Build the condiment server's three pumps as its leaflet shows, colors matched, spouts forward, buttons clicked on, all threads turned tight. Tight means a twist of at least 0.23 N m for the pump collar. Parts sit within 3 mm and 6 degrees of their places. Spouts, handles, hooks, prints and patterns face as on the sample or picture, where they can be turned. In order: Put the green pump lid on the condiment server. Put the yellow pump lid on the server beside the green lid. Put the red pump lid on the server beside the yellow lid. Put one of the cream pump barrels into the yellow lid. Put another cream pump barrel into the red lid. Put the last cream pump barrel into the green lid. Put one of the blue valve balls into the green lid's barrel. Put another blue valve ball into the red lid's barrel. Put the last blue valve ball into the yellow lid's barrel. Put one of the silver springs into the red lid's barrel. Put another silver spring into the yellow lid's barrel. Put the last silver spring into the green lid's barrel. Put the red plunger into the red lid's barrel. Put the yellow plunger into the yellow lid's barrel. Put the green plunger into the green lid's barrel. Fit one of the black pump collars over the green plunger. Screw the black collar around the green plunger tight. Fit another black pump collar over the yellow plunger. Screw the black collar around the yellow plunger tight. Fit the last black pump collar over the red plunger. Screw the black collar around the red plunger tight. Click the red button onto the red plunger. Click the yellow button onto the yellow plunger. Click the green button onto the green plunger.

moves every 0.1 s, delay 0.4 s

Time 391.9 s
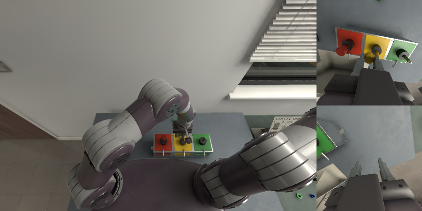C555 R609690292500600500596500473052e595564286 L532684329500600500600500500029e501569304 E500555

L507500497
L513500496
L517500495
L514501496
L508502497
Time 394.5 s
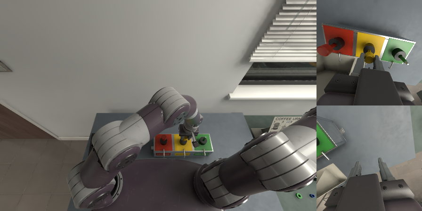C555 R610690292500600500596500473052e596564286 L540689327500600501600500500029e508575303 E500555

hold
R498501505500500500494 L499499499500500500517
R497502513500499500500 L499498499
R494503526500498500500 L499494499
R492505537500498500500 L498488499
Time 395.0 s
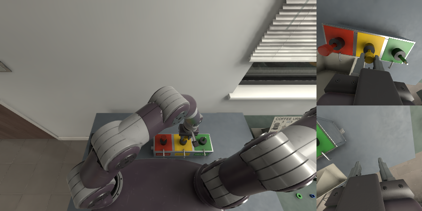C555 R609690292500600500596500473052e596564286 L540689327500600500600500500029e507575303 E500555

R488507545500497500500 L494483500
R484509551501497500500 L487480499
R479509552501497500500 L472483498
R475509551501496499500 L458488497
R471509548501496500500 L449492496
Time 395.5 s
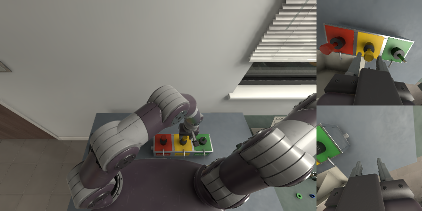C555 R608691300499600500597501475046e593566294 L540687327500600501600500500046e506573302 E500555

R468510546502496500500 L444495495
R465510543501496500500 L444496495
R462510541501496500500 L444496496
R459509538501496501500 L444496496
R456510535501496501500 L444497496
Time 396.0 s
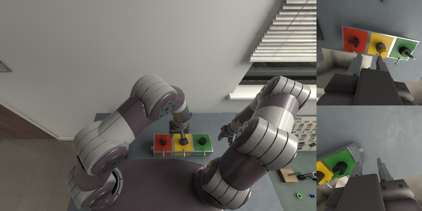C555 R596697329500600499598500481046e583573312 L524679326501600501600499500046e496562301 E500555

R454510532501497501500 L444497495
R453510531502497501500 L444497495
R453509530502496501500 L449499496
R453509530501496500500 L457502497
R453510529501496500500 L470504497
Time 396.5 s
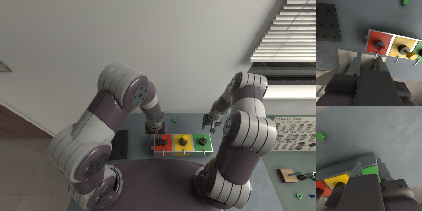C555 R577703349500600499599499488046e568580326 L495677324501600501600499500046e480555303 E500555

R453511529501496501500 L482505498
R455515528501497501500 L492504499
R458520526501497501500
R467527521501497501500
R478531514
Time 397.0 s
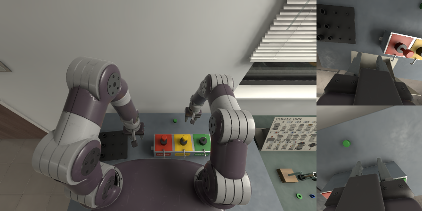C555 R553709366501600499600499495046e551589334 L471678323501600501600499500046e466553305 E500555

R489527507501499501500
R496518502
R499508500
hold
hold
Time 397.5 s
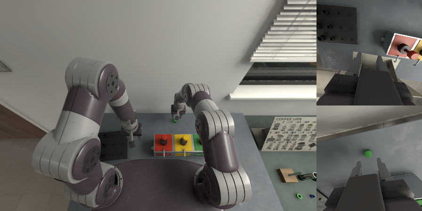C555 R534722378501600499600499500046e539607338 L469679323500600501600500500046e465554306 E500555

hold
hold
hold
R500499498 L501500499
hold
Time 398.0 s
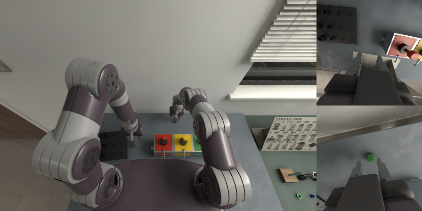C555 R533727379500600500600500500046e538612338 L469679323500600500600500500046e465554306 E500555

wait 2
R501503499
R503508500
R503515500
R502521499
R501518499500500500500
R500512499 L500499499
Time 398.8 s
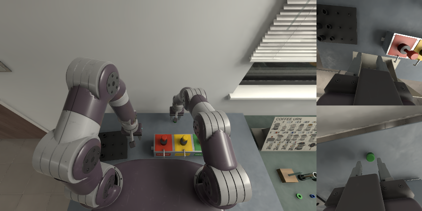C555 R533727378500600500600500500046e538613338 L470679323500600500600500500046e465554306 E500555

hold
R500501499
hold
R500499499500500500476
hold
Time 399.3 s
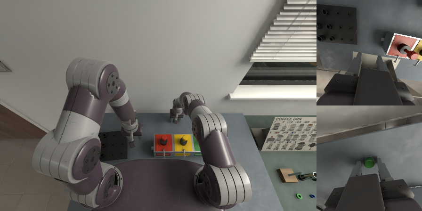C555 R534736378500600499600500500046e539622337 L469679323500600501600500500046e465554306 E500555

hold
hold
hold
R500499500500500500493
R500499500500500500504
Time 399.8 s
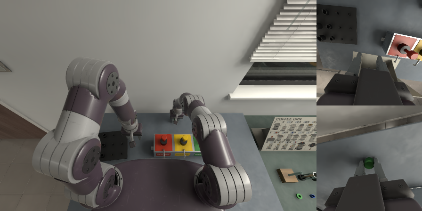C555 R534736378500600499600500500029e539622338 L469679323500600500600500500046e465554306 E500555

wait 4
R500493498
R501487497
R505478492
R511471484500500500500
R517466476
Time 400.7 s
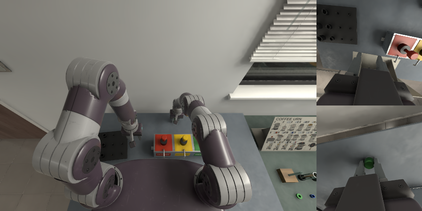C555 R534736378500600499600500500029e539623337 L469679323500600500600500500046e465554306 E500555

R521465469
R523465465
R524466465
R524466465
R524466465
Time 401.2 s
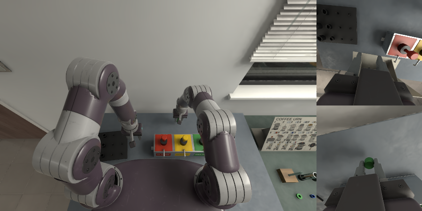C555 R539723371500600501600500500029e541606337 L470679323500600500600500500046e465554306 E500555

R524465465
R524466465
R524466465
R524467465
R522471468
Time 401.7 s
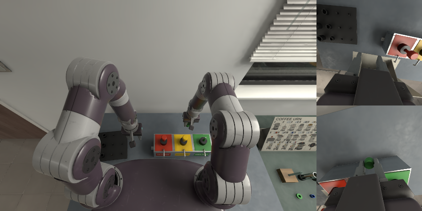C555 R550706355500600501600500500029e550583330 L469679323500600500600500500046e465554306 E500555

R519477472
R514487480
R509495487
R504499493500500499500
hold
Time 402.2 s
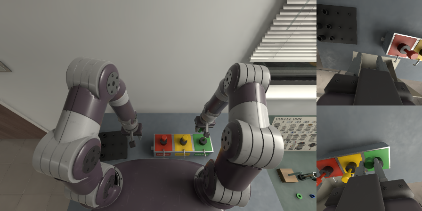C555 R563688336499600501600501500029e558565317 L469679323500600500600500500046e465554307 E500555

hold
hold
R501499496
R503500493
R506500488
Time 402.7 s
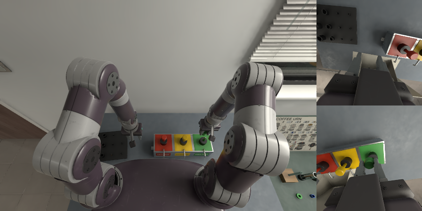C555 R567686332500600500600500500029e561561312 L469679323500600500600500500046e465554307 E500555

R508500485
R506501488
R503503493
hold
hold
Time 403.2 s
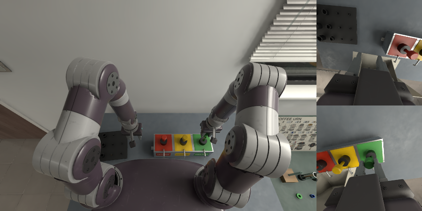C555 R569686328500600500600500500029e563561311 L469679323500600500600500500046e465554306 E500555

hold
hold
hold
hold
R499499498
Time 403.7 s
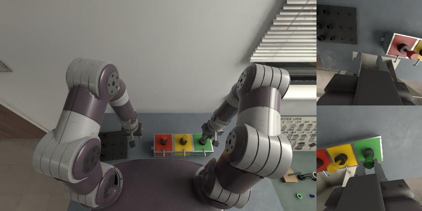C555 R570687326500600500600500500029e564561311 L469679323500600500600500500046e465554307 E500555

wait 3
R500501499
R500503499
R499504499
R499505498
R499505498
R500504499
R500504499500500500500
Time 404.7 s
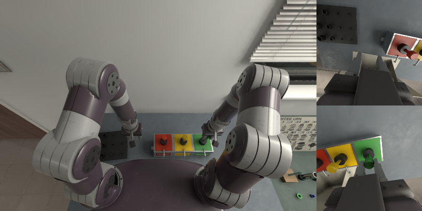C555 R570688326500600500600500500029e565562311 L469679323500600500600500500046e465554307 E500555

R499505499
R499507499
R500509499
R500510499
R500500499
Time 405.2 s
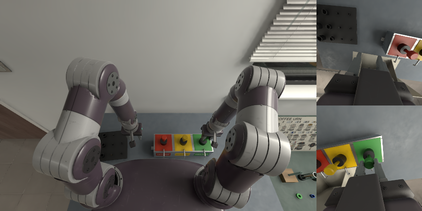C555 R570690326500600500600500500029e565564313 L469679323500600500600500500046e465554307 E500555

hold
hold
hold
hold
hold
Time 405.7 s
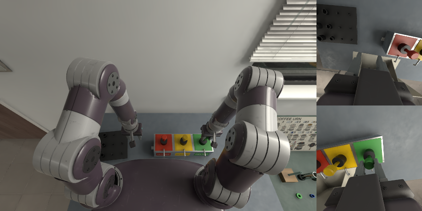C555 R570691326500600500600500500029e565565313 L470679323500600501600500500046e466554307 E500555

R500498498
R500499498500500500517
hold
hold
hold
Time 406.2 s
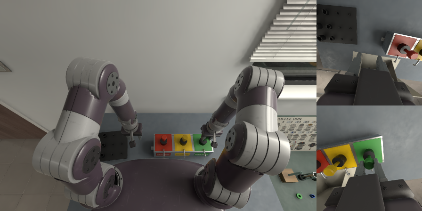C555 R570691326500600500600500500029e565565313 L469679323500600501600500500046e465554307 E500555

R500498499
R499494499
R499487499
R499476499
R500467498
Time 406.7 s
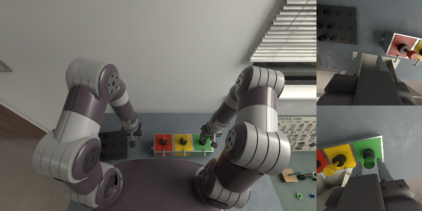C555 R570691326500600500600500500046e565565313 L469679323500600501600500500046e465554307 E500555

R500463499
R499464499
R499473499
R500483499
R500492499
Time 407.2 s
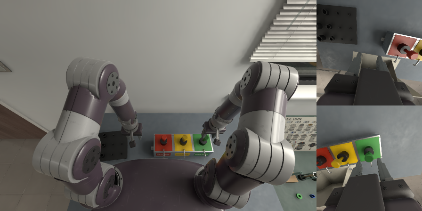C555 R570679326500600500600500500046e563557307 L469679323500600500600500500046e465554306 E500555

R500497499
hold
hold
R499499499
hold
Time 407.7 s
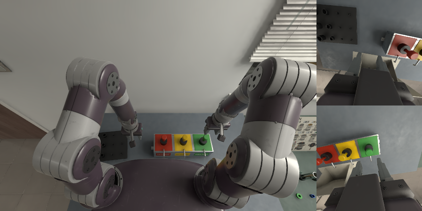C555 R570669326500600500600500500046e560548299 L469679323500600500600500500046e465554307 E500555

hold
hold
hold
hold
hold
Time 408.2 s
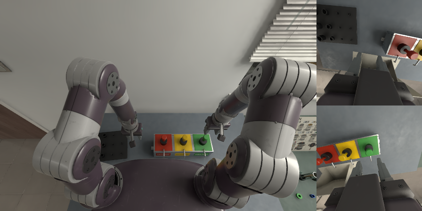C555 R570669326500600500600500500046e560548299 L469679323500600500600500500046e465554307 E500555

hold
hold
hold
hold
hold
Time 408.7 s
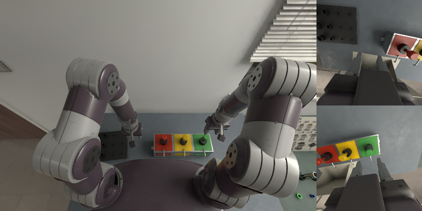C555 R570669326500600500600500500046e560548299 L469679323500600500600500500046e465554307 E500555

done
